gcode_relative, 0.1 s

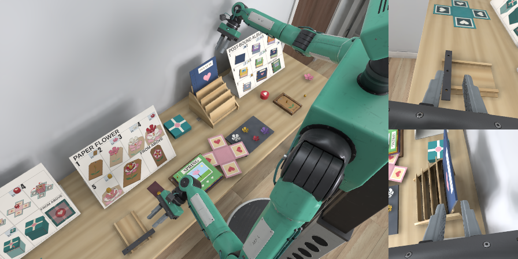R 722 -396 1099, 9 63 -77, 98 -19 -3, 24. L 461 450 913, 27 83 -49, 95 -32 -2, 30. Base. Camera 112 671 2068, 34 -48 -81, -80 -60 1

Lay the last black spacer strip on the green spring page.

T2 G91 G1 X1.0 Y12.5 Z-14.3 A-0.8 B-0.4 C1.2 S28.2
